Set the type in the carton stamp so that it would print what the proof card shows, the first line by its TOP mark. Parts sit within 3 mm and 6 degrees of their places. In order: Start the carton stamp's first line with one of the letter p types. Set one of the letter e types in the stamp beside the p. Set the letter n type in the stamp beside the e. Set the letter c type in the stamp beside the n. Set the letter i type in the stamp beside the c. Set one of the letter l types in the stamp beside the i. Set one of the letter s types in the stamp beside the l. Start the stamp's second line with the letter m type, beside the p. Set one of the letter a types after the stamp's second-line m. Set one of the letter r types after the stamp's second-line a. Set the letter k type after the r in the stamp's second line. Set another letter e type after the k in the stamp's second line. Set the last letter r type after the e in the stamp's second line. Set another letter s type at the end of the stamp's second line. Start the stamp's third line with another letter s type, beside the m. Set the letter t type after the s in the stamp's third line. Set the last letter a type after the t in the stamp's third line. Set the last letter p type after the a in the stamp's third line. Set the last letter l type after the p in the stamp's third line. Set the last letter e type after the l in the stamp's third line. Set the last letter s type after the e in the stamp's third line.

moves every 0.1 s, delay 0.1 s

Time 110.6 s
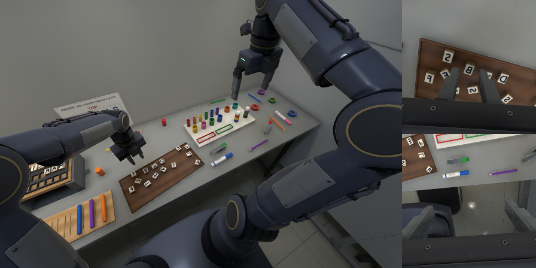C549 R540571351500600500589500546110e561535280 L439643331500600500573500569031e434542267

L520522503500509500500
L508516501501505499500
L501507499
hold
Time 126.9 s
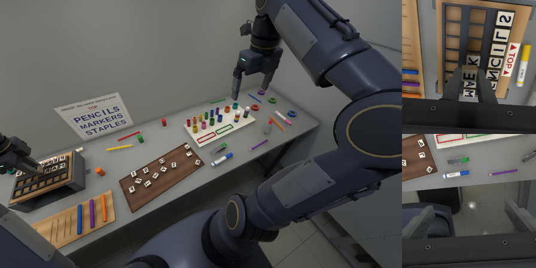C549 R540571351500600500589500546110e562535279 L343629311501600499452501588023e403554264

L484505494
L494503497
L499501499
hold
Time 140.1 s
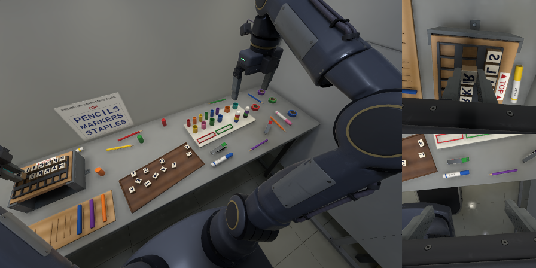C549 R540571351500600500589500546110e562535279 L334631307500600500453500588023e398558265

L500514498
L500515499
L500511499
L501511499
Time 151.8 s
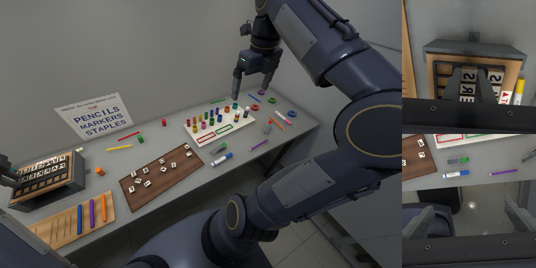C549 R540571352500600500589500546110e561535280 L329638305500600501453499589023e394562265

L501500499
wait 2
L501500499500500500510
L501500499500500500508
hold
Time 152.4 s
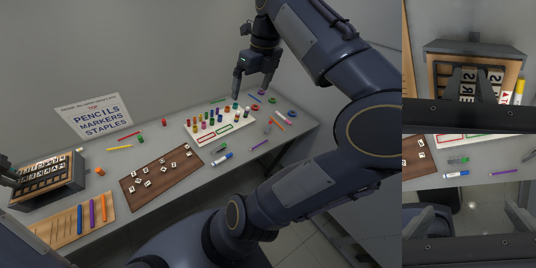C549 R540571351500600500589500546110e561535280 L329638304500600500453500589023e394561264

hold
hold
hold
hold
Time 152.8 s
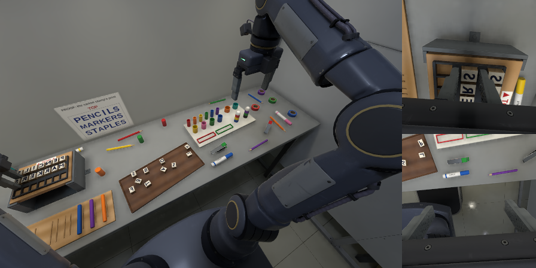C549 R540571351500600500589500546110e562535280 L329638304500600500453500589031e394561265

hold
L501492499
L504485500
L519481503500499500500e515486499
L536481506e526476497
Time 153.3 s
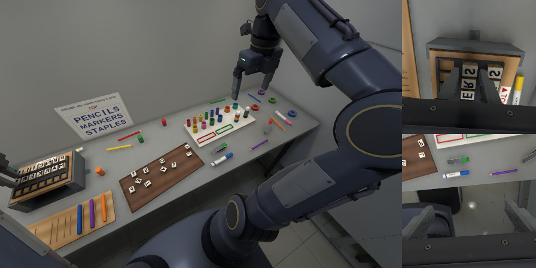C549 R540571351500600500589500546110e562535280 L332633305500600500453500588031e397558264

L552485509500499500500
L560492509500498500500
L563498510
L564501511500498500500
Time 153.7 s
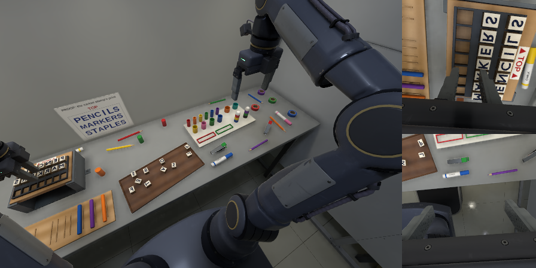C549 R540571351500600500589500546110e561535280 L356629309500600500451499587031e412546259

L563503511
L563505511500498499500
L562507510500498499500
L562509510500498500500
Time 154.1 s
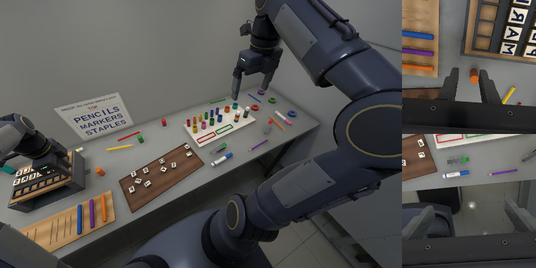C549 R540571351500600500589500546110e561535280 L383632315500600500449499586031e423540255

L562512511500498500500
L561515511500498499500
L560519510500498499500
L556523509500498499500
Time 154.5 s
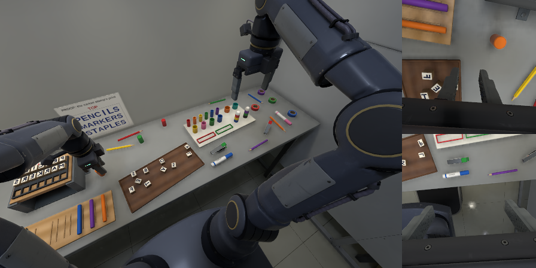C549 R540571351500600500589500546110e561535280 L410638320500600500446500584031e433538257

L547527507
L534528505500499500500
L520524503
L509517501
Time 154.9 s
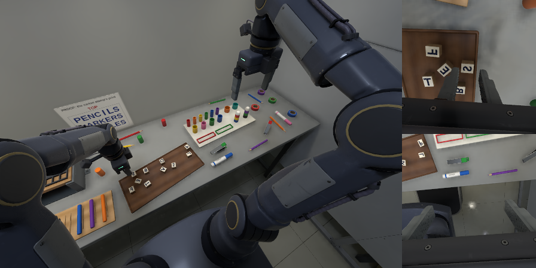C549 R540571351500600500589500546110e561535279 L425650322499600500445500583031e440540264

L502509499
L500502499
hold
hold
hold
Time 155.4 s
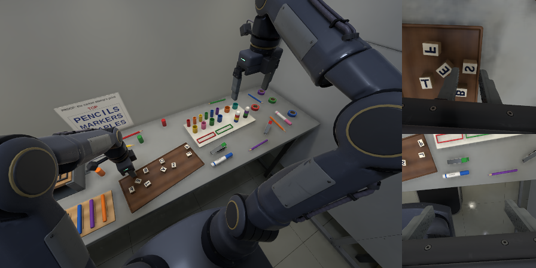C549 R540571351500600500589500546110e561535279 L426652323500600500445500583031e440541266

hold
L499500498
L498500498
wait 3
L500507500
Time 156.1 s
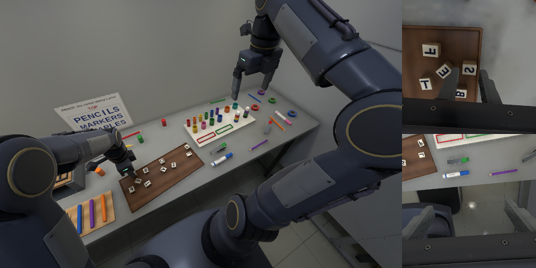C549 R540571351500600500589500546110e561535280 L425652322500600500445500583031e440541266

L500514500
L500514499
L500510499
L500505499
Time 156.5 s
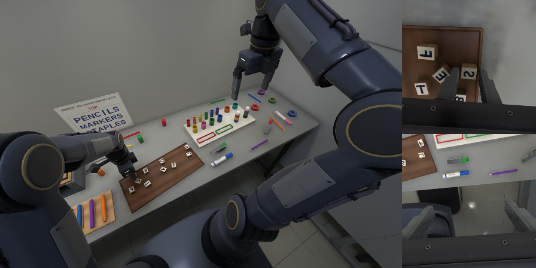C549 R540571351500600500589500546110e561535279 L425657322500600500445500583031e440543269

hold
hold
L500499499500499500469
hold
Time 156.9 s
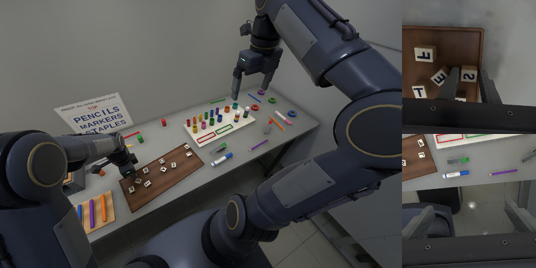C549 R540571351500600500589500546110e561535279 L425658322500600500444500583031e440543270

hold
hold
hold
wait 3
L500496499
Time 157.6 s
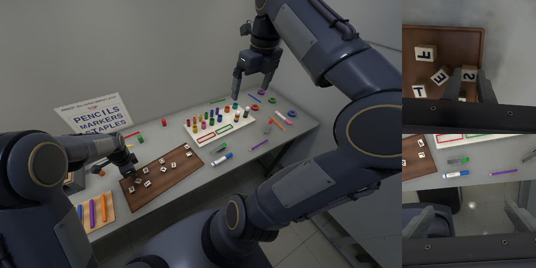C549 R540571351500600500589500546110e561535280 L425658323500600500444500583023e440544270

L500492499
L499485499500501500500
L499479499500503500500
L495474498500508500500
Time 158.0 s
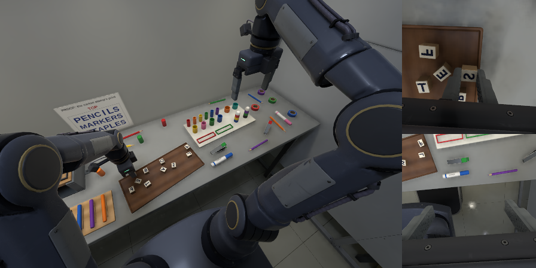C549 R540571351500600500589500546110e561535279 L425652323500600500445500584023e440541266

L490473497500514500500
L485475497500522500500
L480479496500529500500
L477481495500536500500
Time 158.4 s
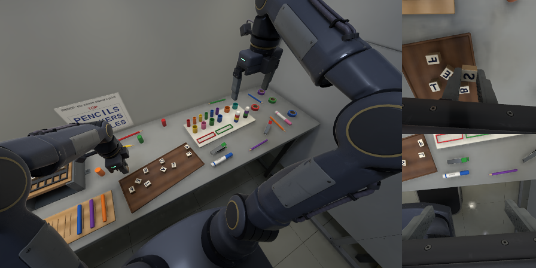C549 R540571351500600500589500546110e561535280 L419642322500600500474500597023e434539259

L475483494500542500500
L474485494500547500500
L473487495500548500500
L473488495500547500500
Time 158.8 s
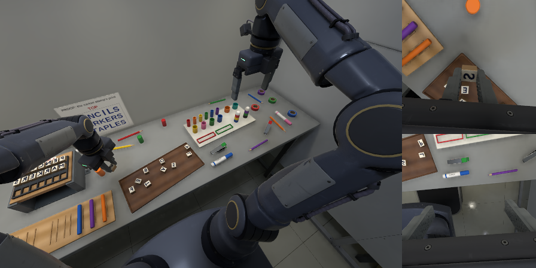C549 R540571351500600500589500546110e561535280 L408636320500600500539500592023e424538253

L472489495500547500500
L472491494500547500500
L472491494500548500500
L472492494500549500500
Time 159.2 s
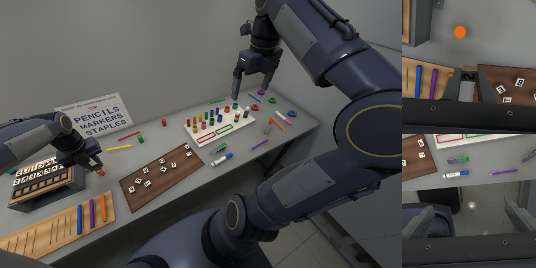C549 R540571351500600500589500546110e561535280 L396631318500600500589500545023e417540249

L472493494500548501500
L471494494500548501500
L471495495500547500500
L471496495500547500500
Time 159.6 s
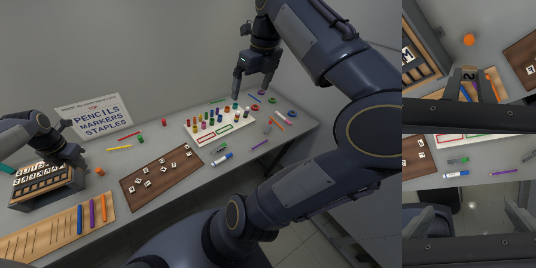C549 R540571351500600500589500546110e561535280 L384629316500600500597500475023e410542247

L471497494500546500500
L471498494500542500500
L472500494501535500500
L475502495501528501500
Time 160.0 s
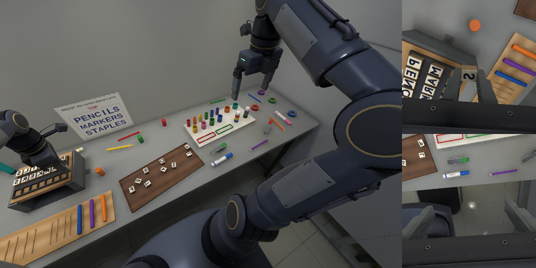C549 R540571351500600500589500546110e561535280 L371628313500600500565500424023e404545247

L480504495500521501500
L488505497500513500500
L494505498500506500500
L498503499
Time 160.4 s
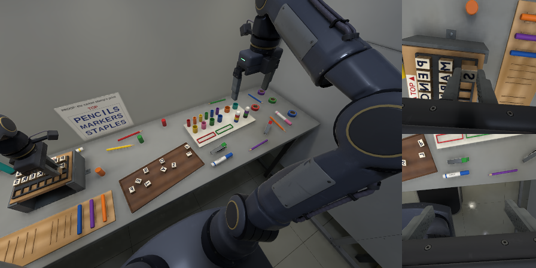C549 R540571351500600500589500546110e562535280 L365631312500600500548500412023e401547247

L500501499500501500500
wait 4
L501499499
hold
L501499500
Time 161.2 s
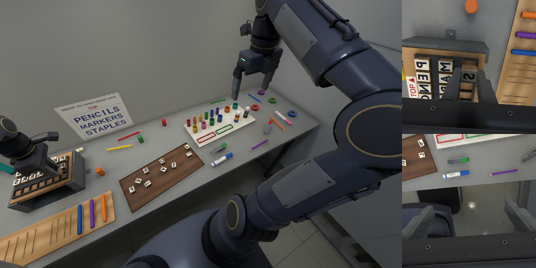C549 R540571351500600500589500546110e561535280 L365631312500600500547500412023e401547247

hold
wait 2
L500506499
L500513498
L500515498
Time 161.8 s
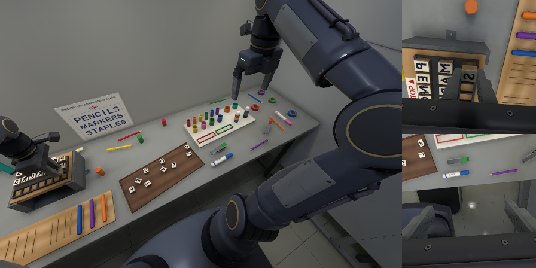C549 R540571351500600500589500546110e561535280 L365634312500600500547500412023e400548248

L500512499
L500512500
L500512499
L501510499
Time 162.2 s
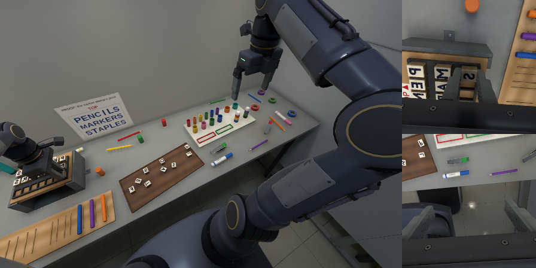C549 R540571351500600500589500546110e561535280 L365638313500600500547500412023e399549249

hold
L501505499
L501501499
hold
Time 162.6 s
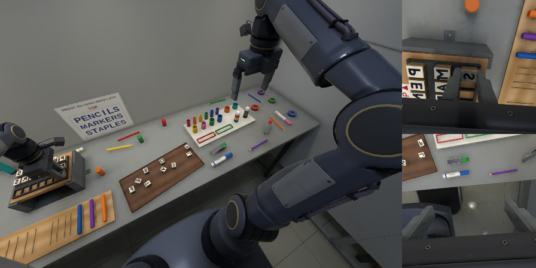C549 R540571352500600500589500546110e561535280 L365638313500600500547500412023e399549249

L501500499
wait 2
L501500499500500500510
L501500499500500500508
hold
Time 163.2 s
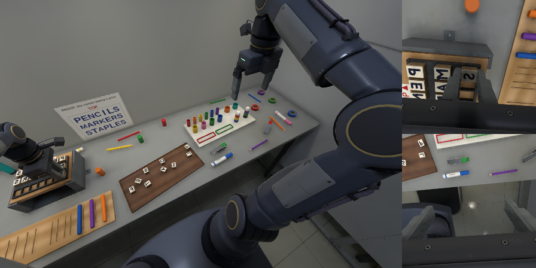C549 R540571351500600500589500546110e561535280 L365638312500600500547500412031e400549249

hold
hold
hold
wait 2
L500493499500499500500
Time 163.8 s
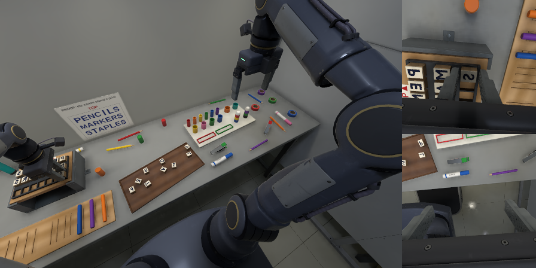C549 R540571351500600500589500546110e561535280 L365638312500600500547500412031e400549249

L503486499500497500500
L518483499500490500500
L535484499500483500500
L549488499500473500500
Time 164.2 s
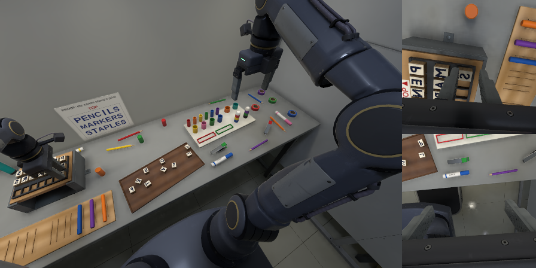C549 R540571351500600500589500546110e562535280 L373632312500600500559500419031e404545246

L557495498500466500500
L561501498500462500500
L560504498500461499500
L560506499500460499500
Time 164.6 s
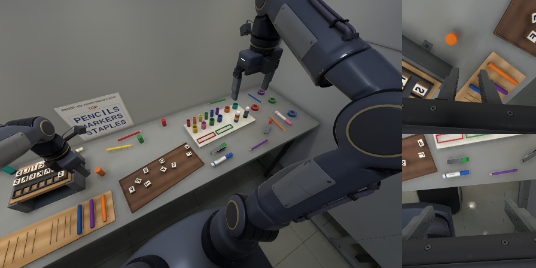C549 R540571351500600500589500546110e561535280 L398632312500600500592500461031e413539243

L558508499500460500500
L559511499500460500500
L558514498500460499500e522495510
L557519498500460499500
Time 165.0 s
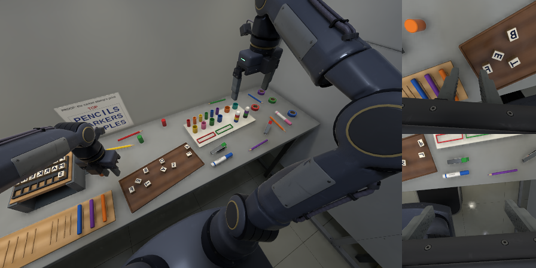C549 R540571351500600500589500546110e561535280 L423637312500600500598500519031e422537245

L553523499500462499500
L545527499500467499500
L533528498500474500500
L517523498501484500500
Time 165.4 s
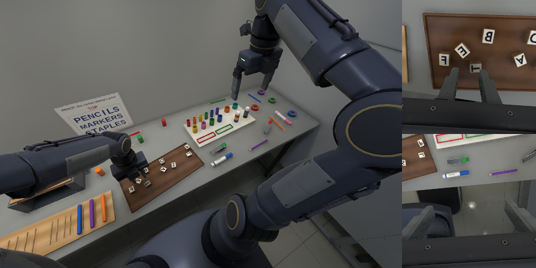C549 R540571352500600500589500546110e561535280 L442648312499600499578501562031e431537254

L507516499501492499500
L501507499
L500502499
L500499499500500500500
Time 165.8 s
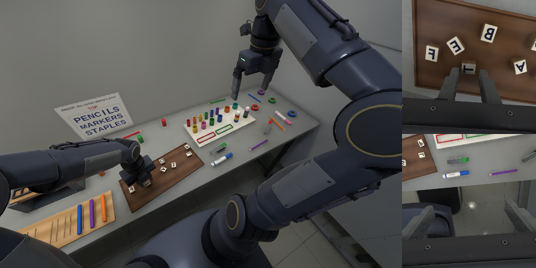C549 R540571351500600500589500546110e561535280 L444652312500600500574500568031e433538257

hold
L499501499
L499508499
L499514499
L499514499
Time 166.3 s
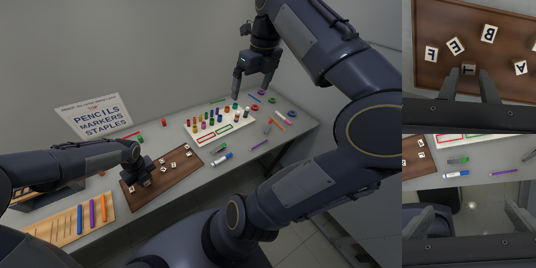C549 R540571351500600500589500546110e561535280 L444655312500600500574500568031e433539260

L500510499
L500505499
L500501499
hold
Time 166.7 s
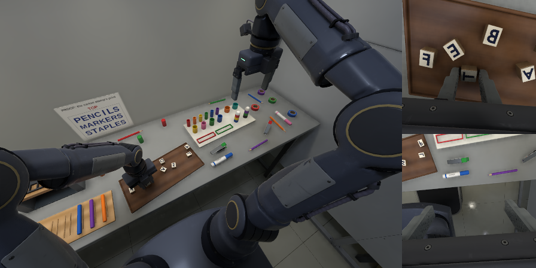C549 R540571351500600500589500546110e561535280 L444658312500600500574500568031e434540262

hold
L500499499500500500469
hold
hold
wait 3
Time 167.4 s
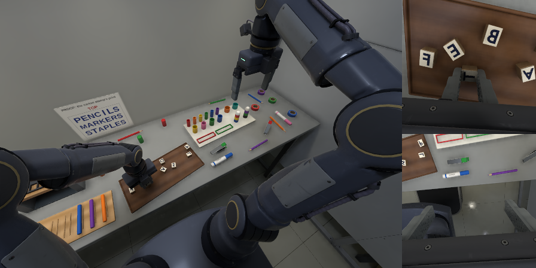C549 R540571351500600500589500546110e561535280 L444658312500600500574500568023e434540262

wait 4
L499500499
hold
hold
L499494499
L498486499
L495473498500501500500
L488464498500504500500
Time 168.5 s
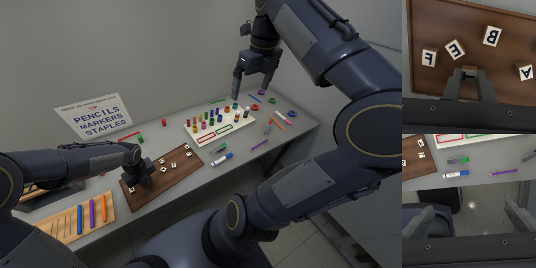C549 R540571351500600500589500546110e561535280 L443654311500600500574500567023e433538257

L473462498500510500500
L458467498500517500500
L450474498500526500500
L447479498500533501500
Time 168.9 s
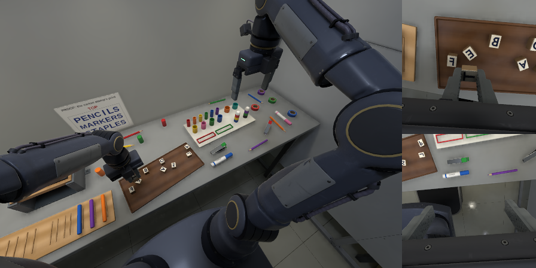C549 R540571352500600500589500546110e561535280 L429639311501600500586499552023e424536246

L447483498500537501500
L444485498500540501500
L444487498500541500500
L444489497500541500500
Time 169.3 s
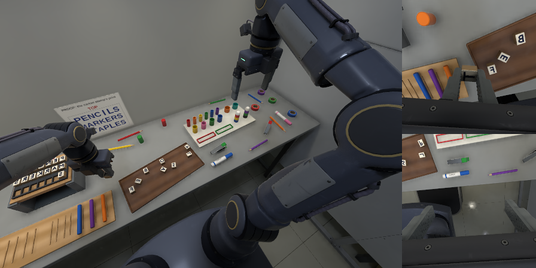C549 R540571351500600500589500546110e561535280 L406632311500600500600500499023e416538242

L445491498500540501500
L444493498500540501500
L443495498500540501500
L445497498501538500500
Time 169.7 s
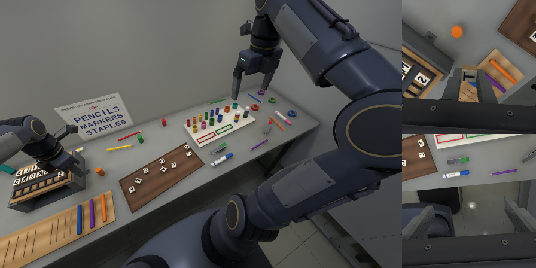C549 R540571351500600500589500546110e561535280 L382629310500600500582500443023e408542243

L451500498501532500500
L458503498500525501500
L473506499500516501500
L486506499500508500500
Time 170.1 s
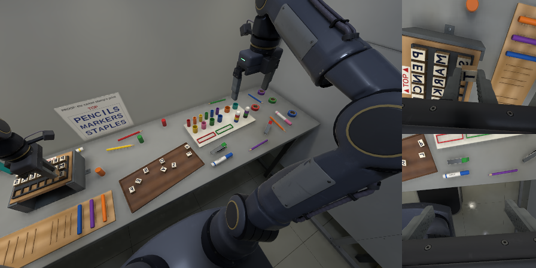C549 R540571351500600500589500546110e562535280 L362629309500600500551500414023e401547246

L495504499
hold
hold
hold
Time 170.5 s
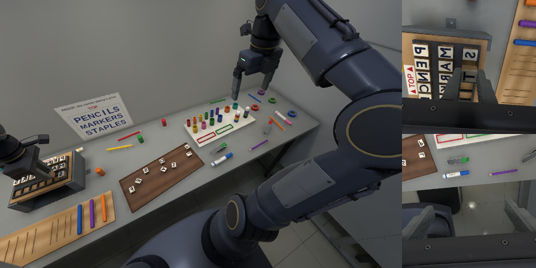C549 R540571351500600500589500546110e561535280 L360631309500600500547500412023e400548247

hold
hold
L501499500
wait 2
L501499499
hold
L501500499
L500506499
L500513499
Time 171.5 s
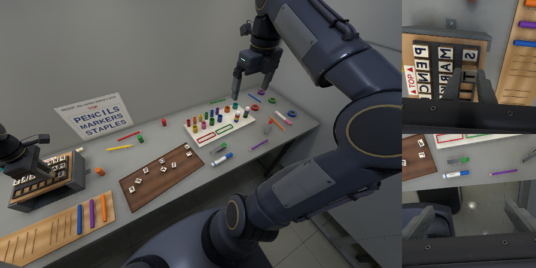C549 R540571351500600500589500546110e561535280 L360631310500600500547500412023e400548247

L500514499
L500512499
L501512499
L501512499
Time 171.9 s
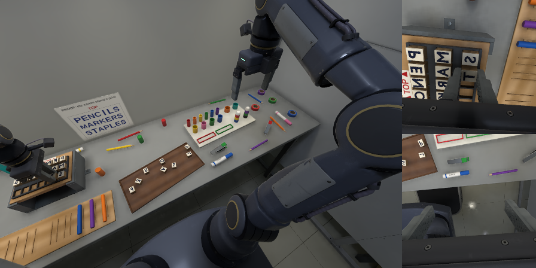C549 R540571351500600500589500546110e561535280 L360637310500600500547500412023e399549248

L501510499
L501508499500500500500
L501504499
L501501499
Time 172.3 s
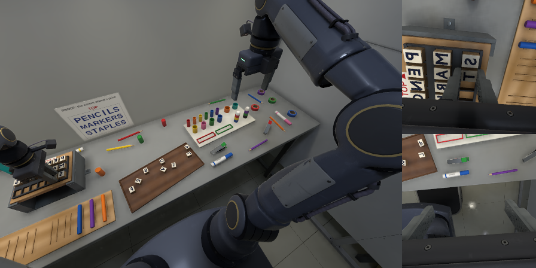C549 R540571352500600500589500546110e561535280 L359638310500600500547500412023e398549249

L501500499
hold
hold
L501500499500500500510
L501500499500500500508
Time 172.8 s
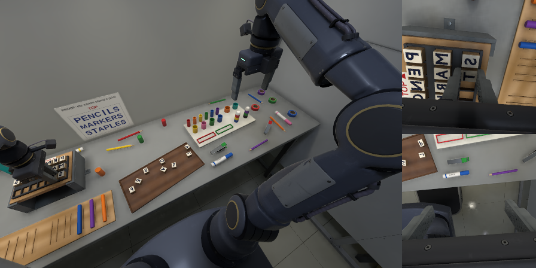C549 R540571351500600500589500546110e561535280 L360638310500600500547500412023e399549248

hold
hold
hold
hold
